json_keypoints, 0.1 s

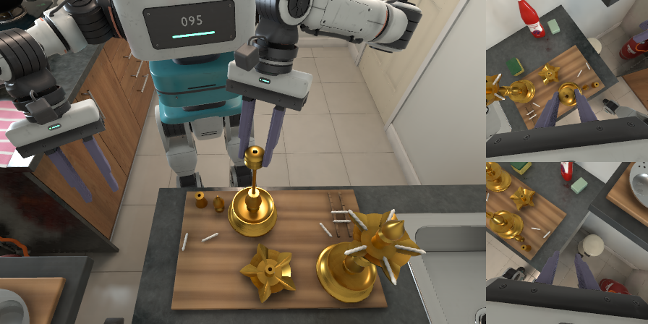R 457 -239 219, 33 10 -94, 28 -96 0, 40. L 479 72 271, 28 -20 -94, -59 -81 -1, 38. Base. Camera 781 -15 675, -58 12 -81, 21 98 -1
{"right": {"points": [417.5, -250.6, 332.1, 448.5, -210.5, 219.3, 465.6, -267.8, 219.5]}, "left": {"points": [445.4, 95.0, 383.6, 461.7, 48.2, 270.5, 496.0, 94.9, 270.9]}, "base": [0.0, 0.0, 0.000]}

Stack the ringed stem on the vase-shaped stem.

{"right": {"points": [417.3, -250.4, 332.3, 448.4, -210.3, 219.5, 465.4, -267.6, 219.7]}, "left": {"points": [445.1, 95.1, 382.0, 464.5, 52.3, 269.1, 492.8, 90.9, 269.4]}, "base": [-0.1, 0.0, 0.000]}
